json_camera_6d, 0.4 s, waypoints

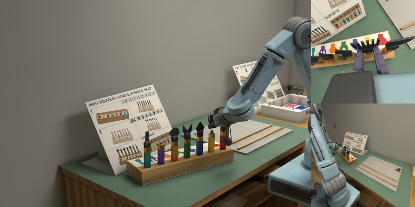R 220 87 1639, -42 37 83, 86 -14 49, 21. Base. Camera 1526, 0 -97 -26
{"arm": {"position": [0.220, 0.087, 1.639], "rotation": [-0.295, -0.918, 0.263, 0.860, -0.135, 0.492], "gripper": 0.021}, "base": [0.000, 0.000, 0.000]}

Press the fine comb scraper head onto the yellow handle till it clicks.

{"arm": {"position": [0.219, 0.094, 1.641], "rotation": [-0.300, -0.915, 0.269, 0.856, -0.133, 0.500], "gripper": 0.000}, "base": [0.000, 0.000, 0.000]}
